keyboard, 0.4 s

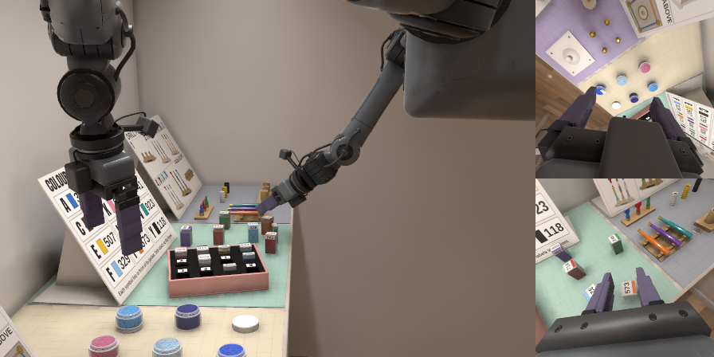R -10 453 1525, -68 61 42, 53 0 85, 39. L -226 269 792, 1 98 20, -69 -14 72, 94. Base. Camera 533, 0 24 97, 100 1 0

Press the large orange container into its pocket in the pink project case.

R> d1 f14 w1
